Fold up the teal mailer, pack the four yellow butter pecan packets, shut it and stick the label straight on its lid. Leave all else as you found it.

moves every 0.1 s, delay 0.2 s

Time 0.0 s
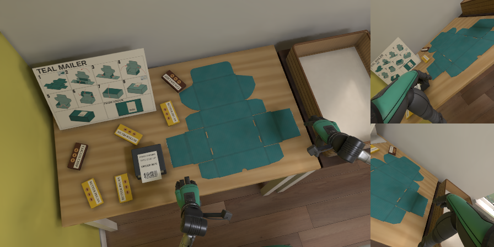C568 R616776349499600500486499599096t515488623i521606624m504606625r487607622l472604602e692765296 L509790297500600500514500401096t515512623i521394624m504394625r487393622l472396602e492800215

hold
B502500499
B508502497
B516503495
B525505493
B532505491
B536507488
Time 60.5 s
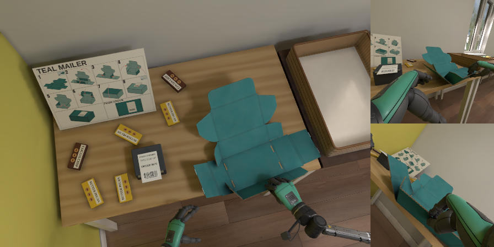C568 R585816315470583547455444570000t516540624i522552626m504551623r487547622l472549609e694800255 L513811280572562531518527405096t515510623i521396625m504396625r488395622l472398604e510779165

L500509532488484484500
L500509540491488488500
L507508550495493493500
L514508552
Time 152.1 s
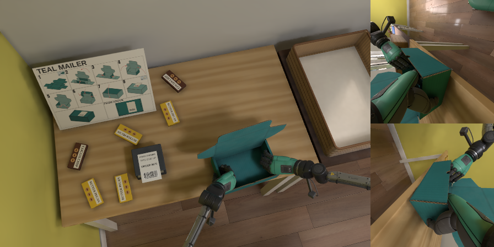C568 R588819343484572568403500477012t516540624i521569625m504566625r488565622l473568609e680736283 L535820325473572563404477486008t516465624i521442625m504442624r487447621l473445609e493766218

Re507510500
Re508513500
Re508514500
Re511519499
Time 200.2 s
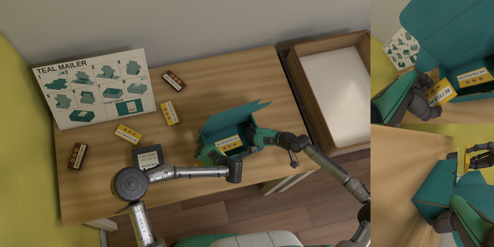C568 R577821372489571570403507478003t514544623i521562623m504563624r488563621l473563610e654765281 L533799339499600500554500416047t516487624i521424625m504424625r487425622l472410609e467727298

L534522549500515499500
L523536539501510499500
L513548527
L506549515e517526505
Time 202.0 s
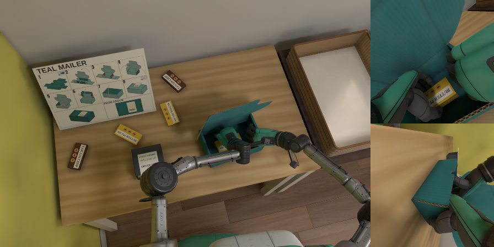C568 R577821372489571570403507478003t514544623i521562623m504563624r488563621l473563610e654765281 L548823360500600500533500406052t516489624i521422626m504422625r487423622l473411609e484743304

Lt499504500m500493501r500491500l500496498
Li500496500l501500500
L500496500m500498500
L499474497l500503501
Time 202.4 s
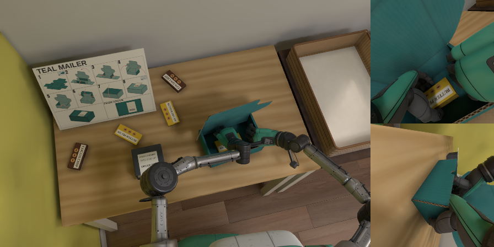C568 R577821372489571570403507478003t514544623i521562623m504563624r488563621l473563610e654765281 L548823360500600500533500406067t515495624i521413626m504413625r487412622l472403606e484743304

L496452493t500501500i500499500m500498500r500499500e484473496
L491446483500502500500l500503501e476467493
L484458473499503500500m500499500l500502501e469470490
L475475461499505500500
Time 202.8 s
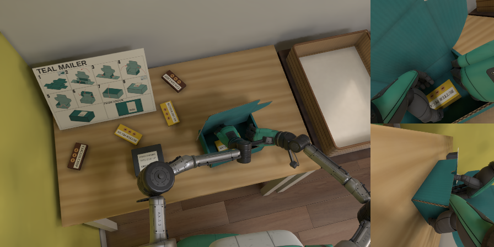C568 R577821372489571570403507478003t514544623i521562623m504563624r488563621l473563610e654765281 L547810358500600501533501406068t515495624i521412626m504412625r487411622l472407607e478735303

L465489455499507500500
L454497459499510500500l500501501
L445499468498513500500e434496465
L438500479498516500500e431500454
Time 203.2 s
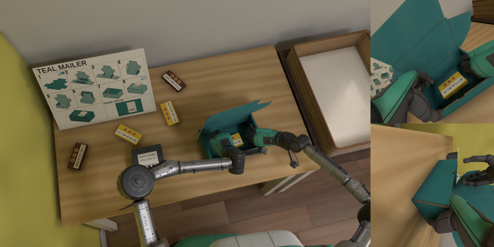C568 R577821372489571570403507478003t514544623i521562623m504563624r488563621l473563610e654765281 L536801342500600501525501403069t515495624i521411626m504411625r487411622l472408608e459729295

L435500489499517500500e433505445
L435500500499516500500e441512441
L436500509499516500500e452515442
L437500519499516501500e464515449
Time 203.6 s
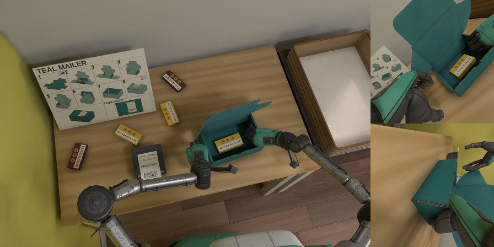C568 R577821372489571570403507478003t514544623i521562623m504563624r488563621l473563610e654765281 L512800335501600501504501400069t515495624i521411626m504411625r487411622l473411609e433731275

L438500527500515501500e476513460
L439500532500514500500e485510472
L439500534500514500500
L439500535500515501500
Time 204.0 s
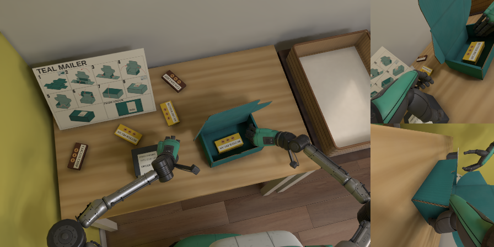C568 R577821372489571570403507478003t514544623i521562623m504563624r488563621l473563610e654765281 L486800342500600500483500401069t515495624i521411626m504411625r487411622l473411609e422736257

L440502535500514501500
L444509536500512501500
L448519535500510500500
L452530536500508500500
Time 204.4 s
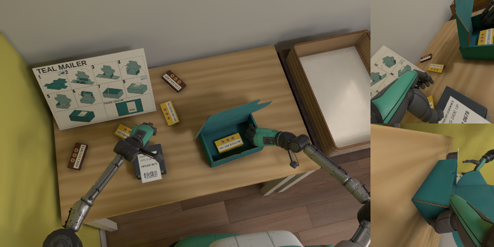C568 R577821372489571570403507478003t514544623i521562623m504563624r488563621l473563610e654765281 L462800355500600500465500406069t515495624i521411626m504411625r487411622l473411609e422738257

L458535534501505501500
L474526523501503501500
hold
L500501502
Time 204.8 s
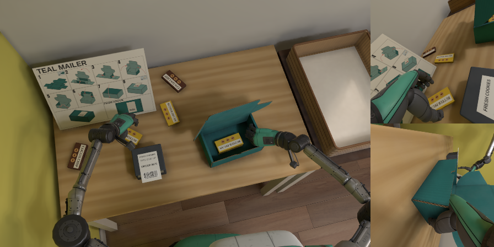C568 R577821372489571570403507478003t514544623i521562623m504563624r488563621l473563610e654765281 L443813369501600500456500410069t515495624i521411626m504411625r487411622l473411609e427743268

L501500501
hold
hold
L502517501t500495500i500504500m500505500r500505500l500504500e502502503
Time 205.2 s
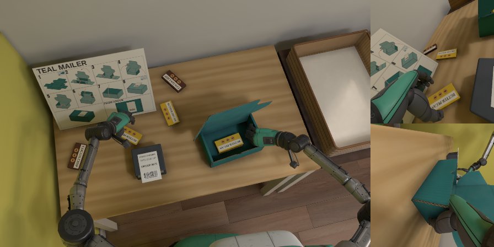C568 R577821372489571570403507478003t514544623i521562623m504563624r488563621l473563610e654765281 L443813370500600500456500410069t515495624i521411626m504411625r487411622l473411609e427744268

L503533501500501500500l500504500e505508508
L502539501t500495500i500504500m500505500r500505500l500502500
L501530502t500495500i500504500m500505500r500505500l499498499
L501518501t500495500i500504500m500505500r500505500l499497498
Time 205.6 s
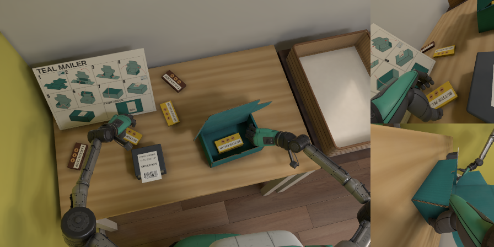C568 R577821372489571570403507478003t514544623i521562623m504563624r488563621l473563610e654765281 L443822370500600500455500411060t515491624i521415626m504416625r487415622l474417611e429746271

L501507501i500505500m500505500r500505500l499496498
Lt500496500i500505500m500505500r500505500l499492498
Lt500496500i500505500m500505500r500505500
Lt500501500i500505500m500499500r500505500
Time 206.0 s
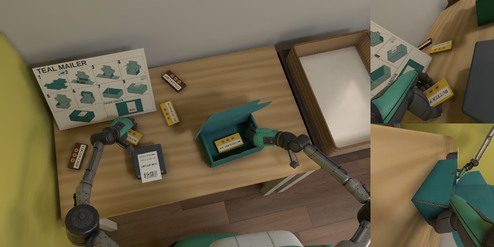C568 R577821372489571570403507478003t514544623i521562623m504563624r488564621l473563610e654765281 L444827370500600500455500411051t515487624i521421626m504421625r487421622l473416611e429748272

Li500506500m500499500r500500499
Lt500495500i500501500m500501500r500501500
Lt500489499i500502499m500504499
Lt500488499
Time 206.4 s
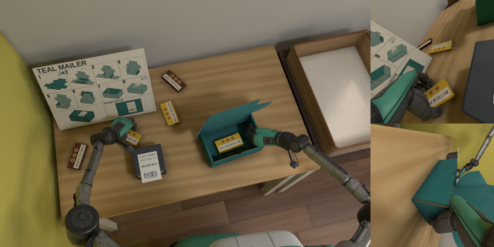C568 R577821372489571570403507478003t514544623i521562623m504563624r488563621l473563610e654765281 L444827370500600500455500411050t515488624i521424626m504422625r487424621l472410609e429748272

L501486501i500504499
L503458502i500505500m500503500r500502499
L507439499500499500500
L514440492500497500500e490474483
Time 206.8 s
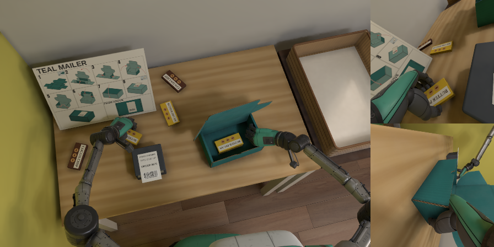C568 R577821372489571570403507478003t514544623i521562623m504563624r488563621l473563610e654765281 L444820370500600500455500411047t516485624i521423625m504423625r487423622l472410609e428746270

L525455480499495500500
L537471468499493500500
L547484459499490500500
L553492455499487500500
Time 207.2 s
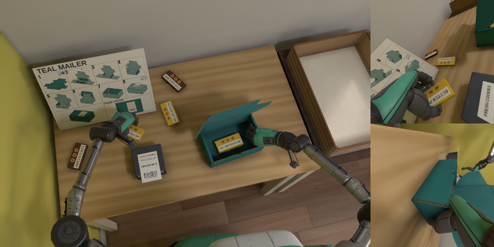C568 R577821372489571570403507478003t514544623i521562623m504563624r488563621l473563610e654765281 L453801362500600500460500408047t516485624i521423626m504423625r487424621l472410609e424738261

L557496455499484500500
L560499457500482499500
L561501459500481499500e504493506
L562502462499481499500
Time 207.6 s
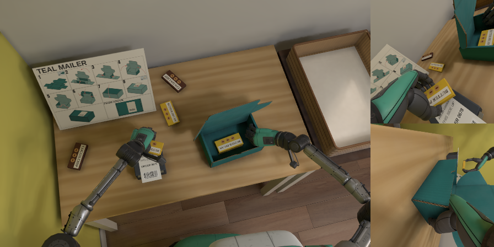C568 R577821372489571570403507478003t514544623i521562623m504563624r488563621l473563610e654765281 L475798344499600501480500402047t516485624i521423626m504423625r487424621l472410609e420738252

L563501469499481500500
L565502477499481500500e533479557
L566502489500482500500e548476566
L568502501500483500500e563480569
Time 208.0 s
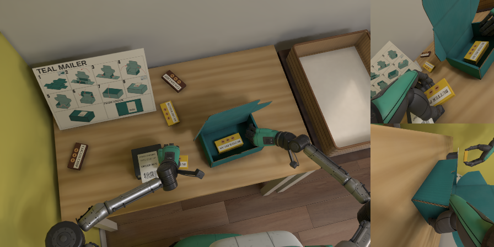C568 R577821372489571570403507478003t514544623i521562623m504563624r488564621l473563610e654765281 L500799331499600501506501400047t516485624i521423626m504423625r487424621l472410609e428731267

L568501513499484500500e570488563
L568500522499487499500e573494551
L562501531500490499500
L554501543501494500500
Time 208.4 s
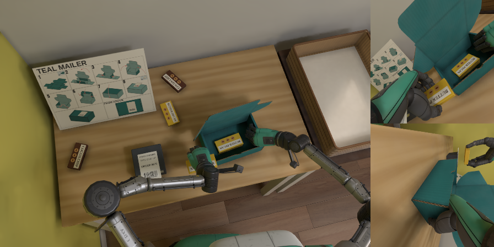C568 R577821372489571570403507478003t514544623i521562623m504563624r488564621l473563610e654765281 L527799334500600500528500404047t516485624i521423626m504423625r487424621l472410609e454725292

L544505551500497500500
L534514553e545514515
L524528544
L514542531
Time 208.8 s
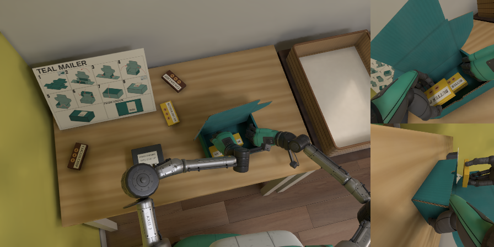C568 R577821372489571570403507478003t514544623i521562623m504563624r488563621l473563610e654765281 L545802352500600499534499406047t516485624i521423626m504423625r487424621l472410609e476730301

L505545518
L500536509
L499521504
hold
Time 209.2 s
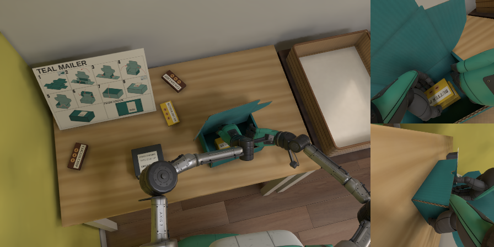C568 R577821372489571570403507478003t514544623i521562623m504563624r488563621l473563610e654765281 L549817361500600499534499406047t516485624i521423626m504423626r487424621l472410609e484740304

L499503501501500500500t499491499
hold
hold
hold
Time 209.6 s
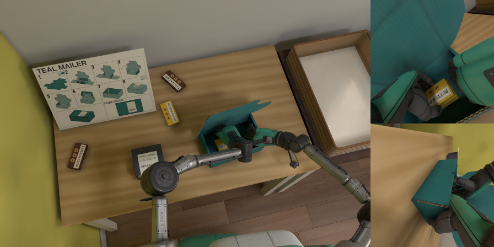C568 R577821372489571570403507478003t514544623i521562623m504563624r488564621l473563610e654765281 L549819361500600500534500406047t516485624i521423626m504423626r487424621l472410609e484741304

hold
Lt499496500i500502500m500502500r500501500
Lt501500500i500500501m500501500r500501500
Lt500501500i500499500m500499500r500499500l500499500
Lt500501500i500498500m500498500r500498500l500498499
Lt500502500i500497499m500497500r500497500l500497499
Lt500502500i500497500m500497500r500497500l500496499
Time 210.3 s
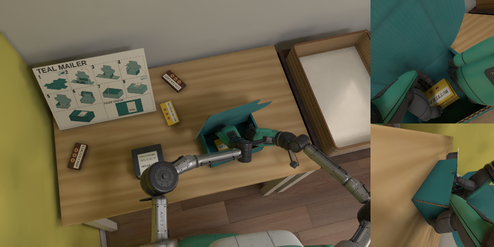C568 R577821372489571570403507478003t514544623i521562623m504563624r488563621l473563610e654765281 L549819361500600500534500406050t516487625i521422626m504422626r487423621l472410609e484741304

Lt500508500i500491500m500491500r500491500l500492497
Lt499506500i500492500r500491500
Ll500496498
Ll499500500
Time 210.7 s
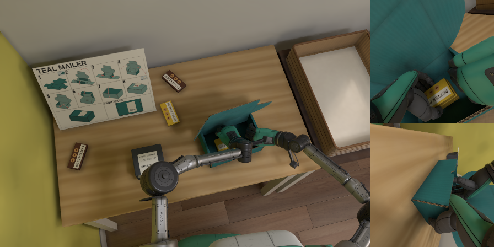C568 R577821372489571570403507478003t514544623i521562623m504563624r488564621l473563610e654765281 L549819361500600500534500406061t516492625i521415626m504416626r487416621l473405607e484741304

L499486498l500502501e497489499
L498461493l500501501e489475496
L493448481t500501500i500499500m500499500r500499500e479467493
L486458466l500502501e472472491
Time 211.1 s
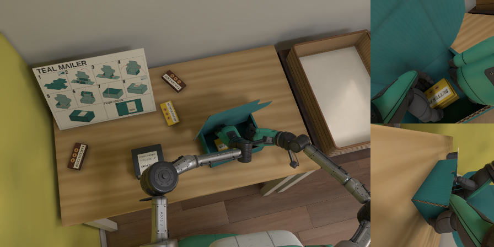C568 R577821372489571570403507478003t514544623i521562623m504563624r488564621l473563610e654765281 L549816360500600500534500406067t515495625i521412626m504412626r487412621l473406607e482737303

L476476454499501500500l500503501e462479488
L467489448499503500500e458485485
L456497452500507502500e447488479
L446499462500513503500e438492469
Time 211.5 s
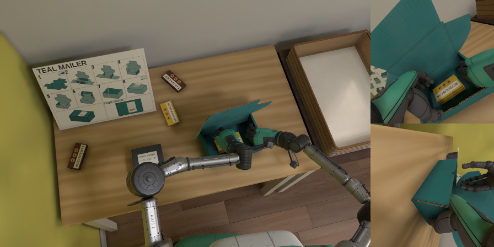C568 R577821372489571570403507478003t514544623i521562623m504563624r488564621l473563610e654765281 L542800346500600501533501405069t515495625i521411626m504412626r487411621l473409608e468727299

L438499474501519504500e430498458
L434499483501523504500e425504444
L437499492502525505500e432510437
L444500502502527505500e444517436
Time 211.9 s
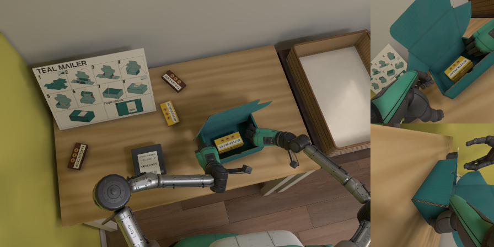C568 R577821372489571570403507478003t514544623i521562623m504563624r488564621l473563610e654765281 L520799331497600504513504401069t515495625i521411626m504412626r487411621l473409609e442726283

L454500515502528505500e458526445
L461501527503529505500
L467502536503530506500
L472502542503531506500e496506495
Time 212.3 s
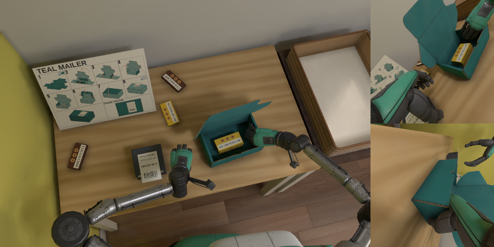C568 R577821372489571570403507478003t514544623i521562623m504563624r488564621l473563610e654765281 L499799334492599509476507403069t515495625i521411626m504412626r487411621l473409608e424734260

L477502547504531506500e503503508
L480504549504530506500
L485505553504528505500
L490508559504525505500
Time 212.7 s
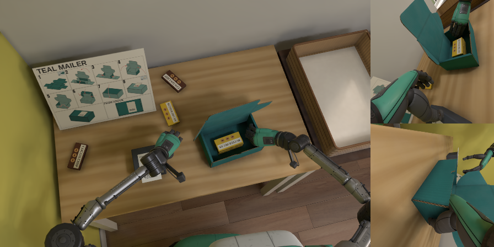C568 R577821372489571570403507478003t514544623i521562623m504563624r488564621l473563610e654765281 L487800350490598517438508422069t515495625i521411626m504412626r487411621l473409608e424735262

L495511563503523505500
L500513564503521504500
L504516561503518503500
L504526552502513502500
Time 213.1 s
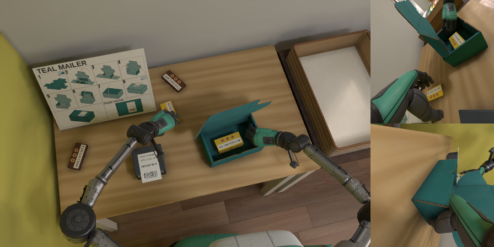C568 R577821372489571570403507478003t514544623i521562623m504563624r488564621l473563610e654765281 L483803374491597524415505447069t515495625i521411626m504412626r487411621l473409608e435740279

L502535544501508502500e551530537
L501531530501505502500e542523526
L502516515501502501500
hold
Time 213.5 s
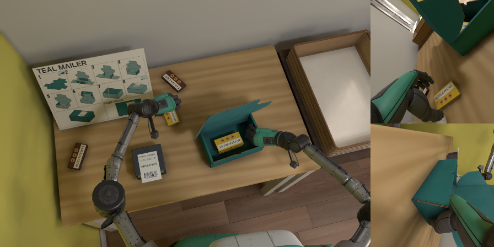C568 R577821372489571570403507478003t514544623i521562623m504563624r488564621l473563610e654765281 L484813394493596528408505462069t515495625i521411626m504412626r487411621l473409608e454752294

hold
hold
hold
L501503501i500499500r500501500l500501500
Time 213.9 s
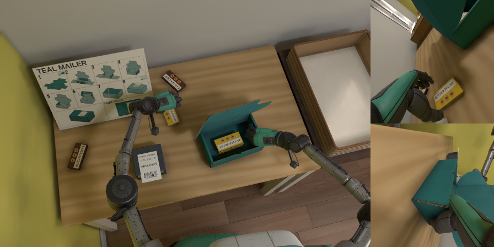C568 R577821372489571570403507478003t514544623i521562623m504563624r488564621l473563610e654765281 L484815395493596529407505462069t515495625i521411626m504412626r487411621l473409608e455753295

L502514501498500500500t500496500i500503500m500505500r500505500l500507501
L503526501497500499500
L504530501497500499500t500496500m500505500r500505500l500506500
L502525502t500496500i500504500m500505500r500505500l500504500
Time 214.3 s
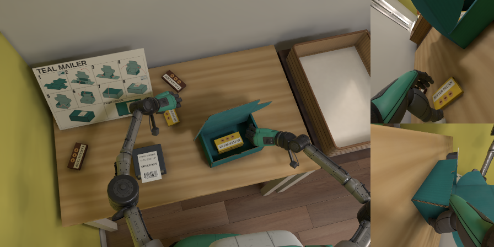C568 R577821372489571570403507478003t514544623i521562623m504563624r488564621l473563610e654765281 L485820395494596526407504462064t515493625i521413626m504415626r487415621l473415609e458756296

L501514501t500496500m500505500r500505500l500504500
L500506501t500496500i500504500m500506500r500505500l500505500
L500501501t500496500i500504500m500506500r500505500
Lt500496500i500505500m500506500r500505500l500504500
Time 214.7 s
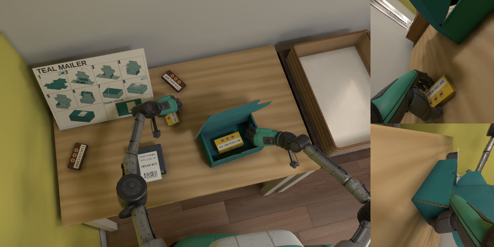C568 R577821372489571570403507478003t514544623i521562623m504563624r488564621l473563610e654765281 L485827395494597526408504462054t515488625i521417626m504421626r487421621l473421609e462759297

Lt500501500i500505500m500501500r500505500l500505500
Li500505500m500500499r500505500l500505500
Li500506500r500505500l500505500
Li500506500r500505500l500505500
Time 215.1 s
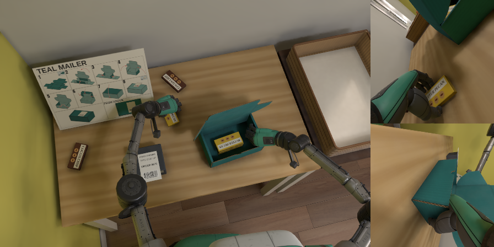C568 R577821372489571570403507478003t514544623i521562623m504563624r488564621l473563610e654765281 L485827395494596526408504462051t515489625i521423626m504423626r487427621l473427609e462759297

Lt500496500i500501500m500501500r500501500l500499500
Lt501490499i499502499m500502500l500498500
Lt501487499i499503499m500503500
L500489497t501490499
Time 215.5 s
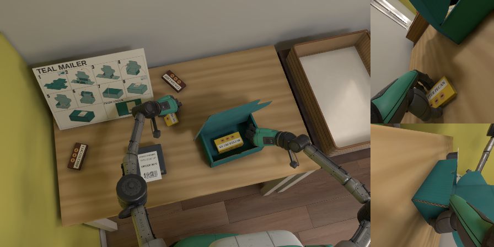C568 R577821372489571570403507478003t514544623i521562623m504563624r488564621l473563610e654765281 L485827395494596526408504462049t515488625i521425626m504424625r487430621l473428609e462759297

L499469488t500490499i500507499m500505499r500502500l500502500e468476490
L498453480500499500500t500491499e456464481
L498453467499495500500e451461472
L499460457498491499500e451463464
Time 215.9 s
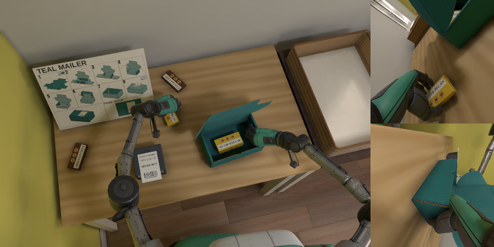C568 R577821372489571570403507478003t514544623i521562623m504563624r488564621l473563610e654765281 L485816391494596526408504462047t515487624i521425625m503425625r487430622l472429609e452751293

L499467447498485499500e453462456
L500474439497480499500
L504480436497477498500
L509486439497475498500e473487456
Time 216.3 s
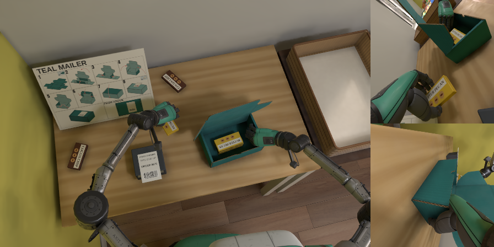C568 R577821372489571570403507478003t514544623i521562623m504563624r488564621l473563610e654765281 L484802371489597523416504445047t515487624i521425625m503425625r487430622l472430609e433737276

L515491445497472498500e481497467
L518495451497470498500
L521498456498468498500
L523499459498468499500
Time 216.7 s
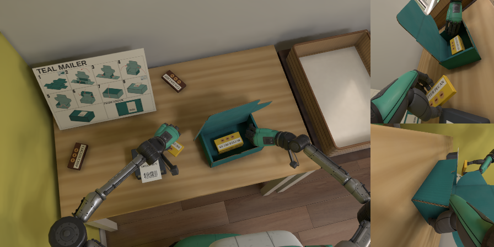C568 R577821372489571570403507478003t514544623i521562623m504563624r488564621l473563610e654765281 L489798348486598515442504419047t515487624i521425625m503425625r487430622l472430609e424734261

L529499466499468499500
L535500474499469499500e527485540
L546502486499470500500e546480559
L555501498499471501500e564480568
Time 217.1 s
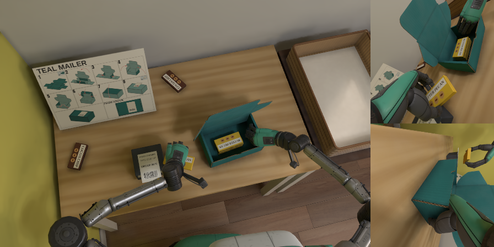C568 R577821372489571570403507478003t514544623i521562623m504563624r488564621l473563610e654765281 L500797333484598507482504402047t515487624i521425625m503425625r487431622l472430609e428731268

L564501509499472501500e578487568
L568501517500474500500t499490499e586498557
L565502527500480501500e581503542
L557502539500487501500
